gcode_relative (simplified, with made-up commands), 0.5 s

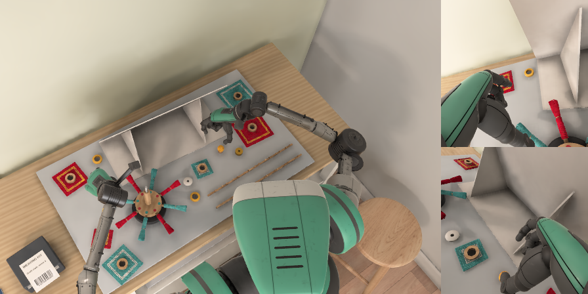R 537 -140 907, -17 27 -95, 88 47 -2, 41, tips 15 8 120, 15 83 117, 6 44 74, -10 41 66, -21 39 59. L 566 243 924, 8 -24 -97, -95 -30 0, 72, tips 15 12 123, 15 -106 124, 6 -44 75, -10 -40 66, -21 -39 59. Base. Camera -45 374 2261, 35 -33 -88, -57 -82 8

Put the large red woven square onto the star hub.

T1 G91 G1 X12.5 Y-132.9 Z-19.6 A4.7 B2.4 C11.3 S22.7
T1 M100 (thumb) 1.3 12.4 -7.3
T1 M100 (index) 1.6 -9.6 -3.6
T1 M100 (middle) -0.1 0.0 -2.5
T1 M100 (ring) 0.1 0.0 -2.0
T1 M100 (little) 0.1 0.7 -1.3
T2 G91 G1 X0.1 Y0.8 Z-1.4 A0.3 B0.5 C-33.2 S71.5
